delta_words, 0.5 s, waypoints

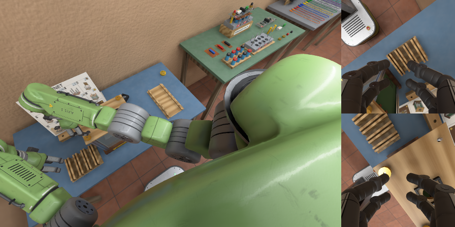R -414 605 241, 0 100 -1, -8 1 100, 28, tips 19 -22 147, 18 22 146, -18 22 146, -18 -22 147. L -507 618 69, 0 100 -1, -100 0 0, 28, tips 18 22 147, 18 -22 147, -18 -22 147, -18 22 147. Base. Camera 1672, 0 88 47, 100 0 0

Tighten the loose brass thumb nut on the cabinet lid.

R up 3 near 7 tipaway 0 close 1t500500500i500499500m500500500r500500500 L up 1 near 7 tipaway 0 close 1t500500500i500500500m500500500r500501500 B485511500
